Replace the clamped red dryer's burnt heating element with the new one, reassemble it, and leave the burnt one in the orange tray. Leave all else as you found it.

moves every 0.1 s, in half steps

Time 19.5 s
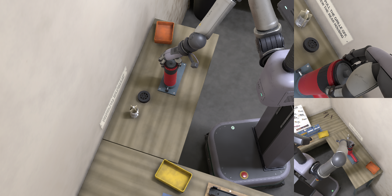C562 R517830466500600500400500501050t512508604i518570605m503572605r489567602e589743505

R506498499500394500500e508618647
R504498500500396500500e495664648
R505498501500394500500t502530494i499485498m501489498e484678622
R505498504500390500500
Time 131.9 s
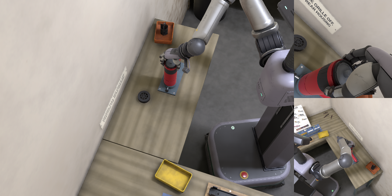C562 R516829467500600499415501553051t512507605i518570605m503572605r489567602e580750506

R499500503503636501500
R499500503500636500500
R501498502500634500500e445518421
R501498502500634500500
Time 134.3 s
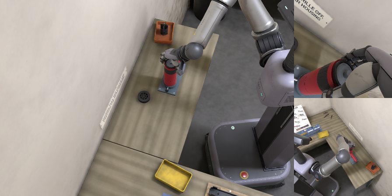C562 R516829467501600500415501553065t513500605i517578605m503578605r489579602e580749505

R507500496501366502500e556560618
R508500498501372502500e549570606
R505500497500382500500e538574591
R503498498501388502500e519598581
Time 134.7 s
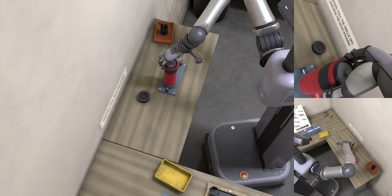C562 R518830466501600500402501479065t513501605i517578605m503578605r489579602e588760523

R502498499501390502500e505608569
R502500503500390500500
R503500505500388500500
R502498503498386501500
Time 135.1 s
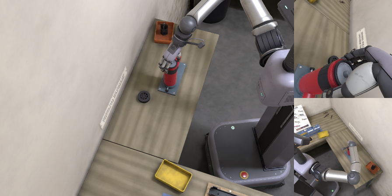C562 R518830467501600500435501424065t513501605i517578605m503578605r489579602e588776532

R503498501499380503500
R503498501498372501500
R501498502498366501500
R500498500498362501500
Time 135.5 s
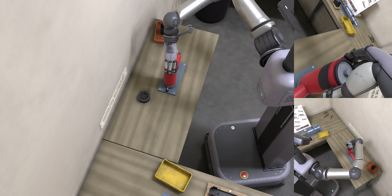C562 R518830468500600501503501400065t513501605i517578605m503578605r489579602e578778528

R499498498498386501500
R501498497498430501500
hold
hold
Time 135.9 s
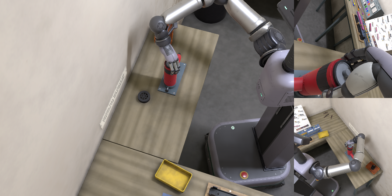C562 R518830468500600499551499414065t513501605i517578605m503578605r489579602e569778520

hold
hold
R501498497502502499500t500503500i500496500m500495500r500495500
R502498499502504499500
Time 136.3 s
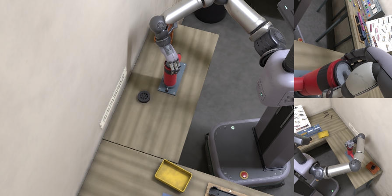C562 R518830468500600500552500414063t513501605i517577605m503577605r489577602e568778519

R502498499500506500500t500503500i500496500m500495500r500495500
R502500499500506500500t500503500i500496500m500495500r500495500e505508509
R502500499500506500500t500503500i500496500m500495500r500495500
R502500499500506500500t500503500i500496500m500500499r500495500
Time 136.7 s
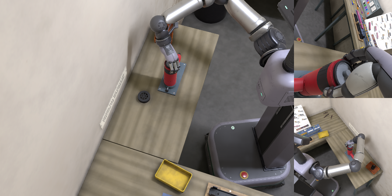C562 R518829468500600500549500413054t513505605i517572605m503572606r489570602e569778520

R502498499500508500500t499500500i500495500m500501500r500495500
R501498497501516502500i500499500m500499500r500497500
R502498496501552502500t501505500i500497500m500496500
R502500496501590502500t501511500i500494500m500495500
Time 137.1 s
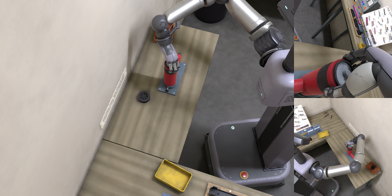C562 R518830468500600500538500408054t512505605i518571605m503572605r489567602e571778522

R502498496500618500500t501513499i500493499
R501498495500628500500i500492499m500494499r501497499
R500498493498628501500e569498541
R500498493498624501500
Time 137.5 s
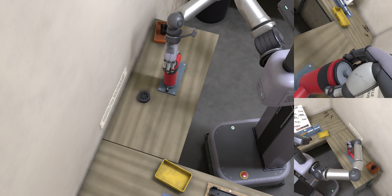C562 R518830467500600502467502406051t512507605i518570605m503572605r489567602e584778531

R499498494497618502500e543456503
R500498496498612501500r500498500
R500498496498608501500e512420465
R500498496500608500500e493446467
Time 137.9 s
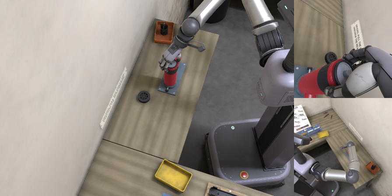C562 R518830466501600500415501447051t512507605i518570605m503572605r489567602e589768529

R498498497500610500500e473468465
R497498499501618502500
R497498499501624502500e447444420
R497498499501630502500
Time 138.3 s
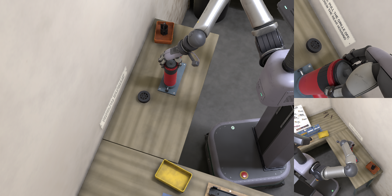C562 R517830466501600499401501513051t512507605i518570605m503572605r489567602e583760521

R497498499503628501500
R499498498503594501500e453468418
hold
R503496498501518502500
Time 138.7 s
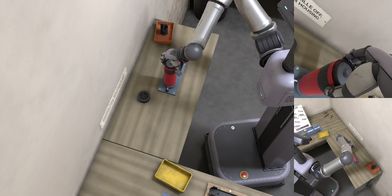C562 R516830467500600500425500566051t512507604i518570605m503571605r489567602e575754507

R503496498
hold
hold
hold
R502498496500504500500t502519498i499489499m500493499r500497500
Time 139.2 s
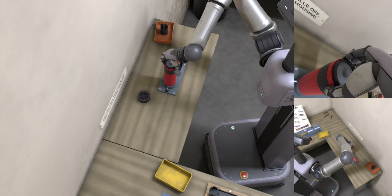C562 R516830467500600500426500568051t512507605i518570605m503571605r489566602e575754506

R502498496500510500500t502523497i499487499m500491499r500496500
R501496497500518500500t502525496i499484498m500489498
R501496497500530500500r501495499
R502498499500536500500m501489498
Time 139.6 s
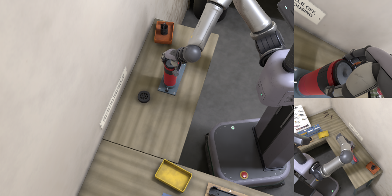C562 R516830467500600499433500574050t512507605i518569605m503571605r489566602e574753504

R501498497502528499500t502525496
R502496496500516500500
hold
hold
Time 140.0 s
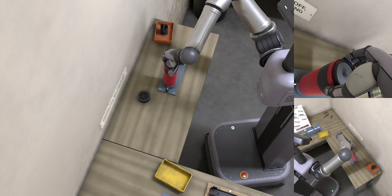C562 R516830467500600500443500582050t513507605i518569605m504571605r489566602e572752501

hold
R501498497502530499500e487502482
R502498499502558499500
R500498500502580499500
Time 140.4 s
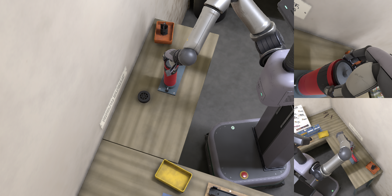C562 R516830467500600500455500589050t513507605i518569605m504571605r489566602e570753498

R500496500501582502500e470510455
R502496499501558502500
R503496498500532500500
R502496496
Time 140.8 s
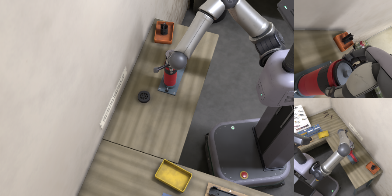C562 R516830467500600500490500600050t510507604i519569605m504571605r490566602e566754492

R502496496500504500500
Rt505526496r500496500
R502496496501506502500
R503496498500530500500
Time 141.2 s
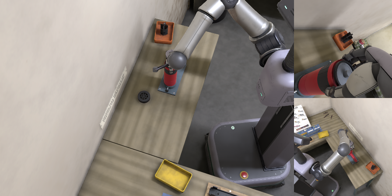C562 R516830467500600500492500600050t510507604i519569605m504571605r489567602e566754492

R503496501500558500500t506525496i498485498r500495499
R503498501500578500500
R504496500500582500500e483504454
R503496498500560500500t508526496
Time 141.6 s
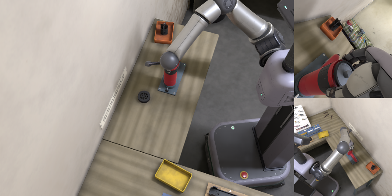C562 R516830468500600500529500596050t507507604i519568605m505571605r489567602e563756487

R505496497500534500500t513526496i497487498
Rt517526496m498488498r501495499
Rt520527496m497488498
hold
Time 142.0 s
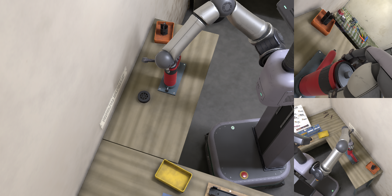C562 R515830468500600500540500592050t504507604i520567605m506572605r489568602e563755484

Rt516521499i498490499m498491499r500496500
R509496495499504498500t498506500i499497500m500497500r500499500e502496492
R509496495500502500500t489498499i500501500m501501500r500501500e504492486
R509496495500500500500t490497499i500503500m501502500r500502500e506490483
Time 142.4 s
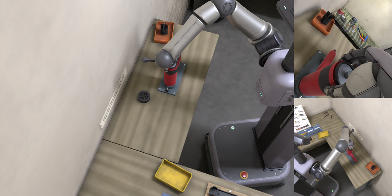C562 R515830468500600500541500591051t511507605i521568606m506573606r489569602e563755483

R509494495500498500500t492496499i500504500m500503500r500503500e506490487
R505482497t496496499i500503500m500504500r500504500
R502466499500494500500t503490500i498513500m499511500r500512500
R499448498500482500500t506487500i498519498m498514500r500516500
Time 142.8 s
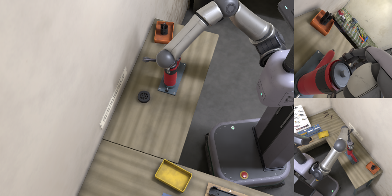C562 R516827468500600500539500592064t504501604i521576606m506579606r489575602e565752482

R494438494500468500500t507490500i497513499m498509500
R482440485500458500500i498504499
R465452476502454499500t503499500m499500499r501502500
R451474466502454499500e490506483
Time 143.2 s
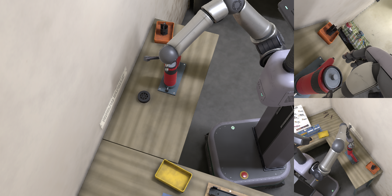C562 R513818466500600500518500598081t511491604i518587605m504588606r489588602e569749481

R443494461500454500500e482516480
R450520464500454500500e479520487
R460540470501452502500
R468554477501452502500t501500500
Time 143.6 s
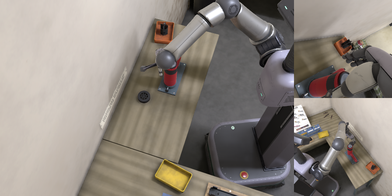C562 R504820460500600500490500600081t512491604i518587605m504588605r490588602e565752478

R471560477498452501500
R472562479498454501500
R472562479500454500500
R472562479500454500500e480526505
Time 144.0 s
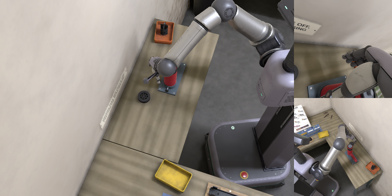C562 R499830457500600500463500593081t513491604i518587605m504588605r490588602e562755477

R472562479500452500500
R473564481498452501500
R473562481499452503500
R473562481501454502500
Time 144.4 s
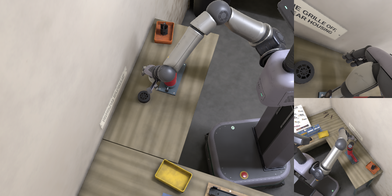C562 R494842454500600500438500578081t513491604i518587605m504588605r490588602e558760478

R472562479500454500500
R472562479500454500500e477538504
R475562480498454501500
R477552483498460501500
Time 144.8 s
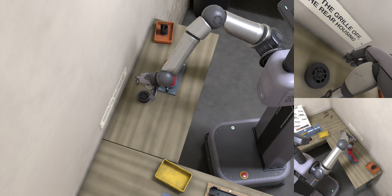C562 R488853450500600500418500558081t513491604i518587605m504588605r490588602e555766478

R483542487500468500500
R490524490
R497510495501492502500
hold
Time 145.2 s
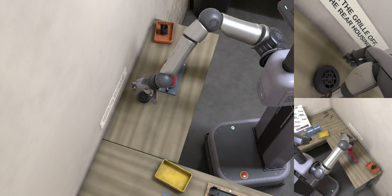C562 R486859448500600500411500546081t513491604i518587605m504588605r490588602e553770478

R502498499
hold
R502500499t500506501i500496500m500495500r500497500
R502508499i500495501m500494501r500496500
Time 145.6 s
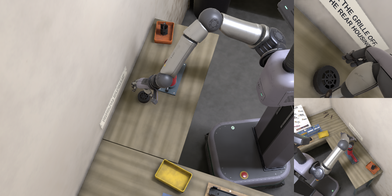C562 R486859448500600500411500546078t513494604i517583606m504585605r490586602e553769478

R503518498i500497500r500496500
R502532496i500501499m500498500r500497500
R501538497
R502536499i500503498
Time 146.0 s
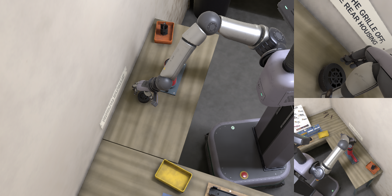C562 R486864448500600500411500546071t513497605i517579607m504582605r490583602e552772476

R503530501t500503500i500506498m500499500
R502518499t500511501i500502499m500497500
Rt500499500i500503498m499500500
Ri500503498m500501500
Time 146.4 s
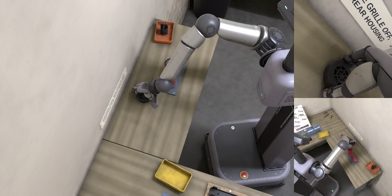C562 R486868448500600500411500546066t513501605i517579607m503581605r490583602e551774475

hold
Ri501504498m500501500
Rt500504500i501504498m500496500r500496500
Rt500504500m500495500
Rt500504500i500508498m500495500r500496500
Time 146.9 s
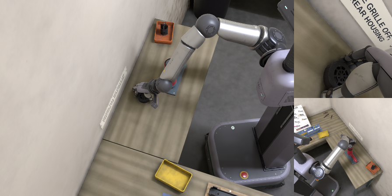C562 R486868448500600500411500546066t513500605i518579607m504578605r490580602e551774475

Rt500503500m500495500r500496500
Rt500503500m500495500r500496500
Rt500503500m500495500r499496500
Rt500503500m500495500r499496500
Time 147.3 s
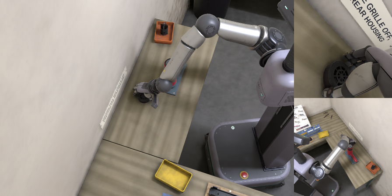C562 R486868448500600500411500546063t513504605i518587605m504573605r490575602e551774475

Rt500503500m500495500r500495500
Rt500506500i500497501m500498500r500501500
Rt500520499i500489503m500495499r500502500
Rt501532495i499482503m500491498
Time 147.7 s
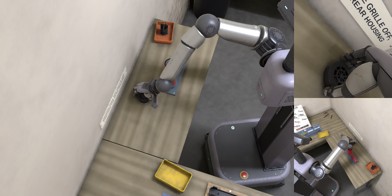C562 R486868448500600500411500546058t513507605i518583606m503572605r489574602e551774475

Rt501532494i499483502m500488498
R502496499t501529492i500486499m501479496r500498500
R502490499i500487499m501478496r500496500
R502480499t500529492m501477496r500496500e504492511
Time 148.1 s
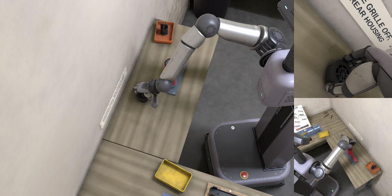C562 R486867448500600500411500546049t514512605i518573607m503575605r489573602e551774475

R505464501t500530492
R509448504r500495499
R517426509
R525408511500502500500
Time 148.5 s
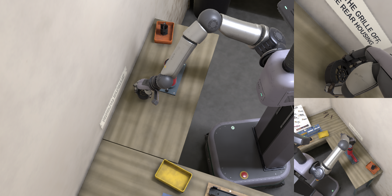C562 R487859449500600500411500546049t514511605i518572607m503573606r489570602e553769478

R532392516e544434541
R540384521e554432550
R543380524499502498500t499532491r501496500e560434553
R547380526499504498500e564436551
